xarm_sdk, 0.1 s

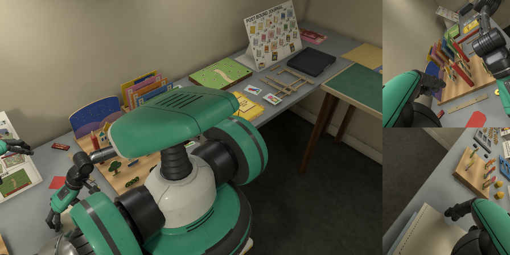R 372 224 37, 0 -1 -100, 0 100 -1, 96, tips 15 -12 123, 23 101 126, 6 103 126, -10 40 66, -22 39 60. L 484 291 260, 7 -26 -96, -23 94 -27, 96, tips 15 12 123, 21 -106 124, 4 -106 125, -13 -107 122, -28 -104 102. Base. Camera -331 274 992, 56 -47 -68, -65 -76 0
right.set_servo_cartesian([372.0, 224.1, 36.8, -179.6, 0.1, -179.9])
right.set_gripper_position(850)
right.move_thumb(14.8, -12.1, 123.0)
right.move_index(23.4, 101.2, 125.8)
right.move_middle(6.1, 102.8, 125.8)
right.move_ring(-10.1, 39.9, 65.9)
right.move_little(-21.7, 38.6, 59.7)
left.set_servo_cartesian([484.4, 291.1, 260.5, -164.6, 0.1, -165.9])
left.set_gripper_position(850)
left.move_thumb(15.0, 12.0, 123.1)
left.move_index(21.1, -105.7, 124.2)
left.move_middle(4.0, -106.2, 125.3)
left.move_ring(-12.5, -106.9, 121.5)
left.move_little(-28.1, -104.4, 102.2)
base.move(0.0, 0.0, 0.0)

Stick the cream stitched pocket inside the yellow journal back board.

right.set_servo_cartesian([372.1, 224.7, 34.9, -179.8, 0.1, -179.9])
right.set_gripper_position(749)
right.move_thumb(14.8, -8.1, 124.0)
right.move_index(23.4, 102.5, 125.7)
right.move_middle(6.1, 102.4, 125.7)
right.move_ring(-10.2, 40.0, 66.4)
right.move_little(-21.5, 38.8, 59.4)
left.set_servo_cartesian([484.8, 291.3, 260.2, -164.6, 0.0, -165.9])
base.move(0.3, 0.0, 0.0)
